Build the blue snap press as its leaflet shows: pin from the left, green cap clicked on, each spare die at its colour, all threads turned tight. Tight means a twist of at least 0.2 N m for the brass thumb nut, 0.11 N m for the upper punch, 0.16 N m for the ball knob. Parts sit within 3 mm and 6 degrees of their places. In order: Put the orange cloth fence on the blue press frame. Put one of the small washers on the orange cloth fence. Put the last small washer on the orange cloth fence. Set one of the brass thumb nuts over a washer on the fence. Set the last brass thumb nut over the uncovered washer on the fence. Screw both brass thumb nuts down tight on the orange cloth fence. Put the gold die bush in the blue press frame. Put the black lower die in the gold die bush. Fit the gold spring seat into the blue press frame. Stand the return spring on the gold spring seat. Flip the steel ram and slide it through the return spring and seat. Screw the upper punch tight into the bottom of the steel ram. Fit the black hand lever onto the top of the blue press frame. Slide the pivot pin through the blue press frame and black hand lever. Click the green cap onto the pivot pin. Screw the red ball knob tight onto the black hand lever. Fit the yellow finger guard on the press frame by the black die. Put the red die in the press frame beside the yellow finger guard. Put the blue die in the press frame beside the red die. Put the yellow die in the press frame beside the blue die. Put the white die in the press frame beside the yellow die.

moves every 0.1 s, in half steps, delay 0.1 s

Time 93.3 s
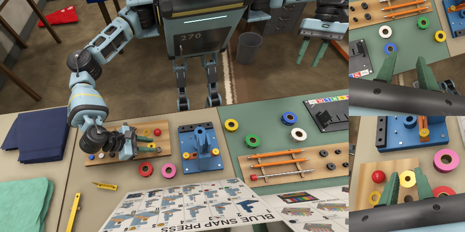C557 R471664319570571510512502401028e402617384 L598619366480585451407499536036e662598443

R573504507496564505500
R561502512496556501500e473476524
R552500516496548499500e484468512
R543502518497544497500e492470506
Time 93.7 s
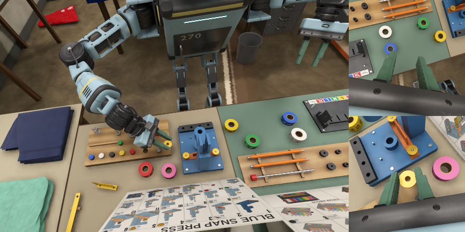C557 R484665321566573480470500404028e396612388 L598619366480585451407499536036e662598443

R537502518497538495500
R534500520497534495500
R532502521497532495500
R534500522498532493500e502524499
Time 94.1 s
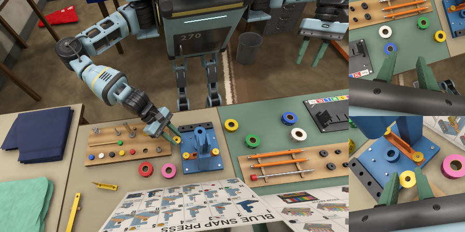C557 R492666325560570461446499416028e396608388 L598619366480585451407499536036e662598443

R539502525496534493500e507550496
R542502528494536492500e515564492
R542500528494536490500e523572490
R541500509494528490500e533564484
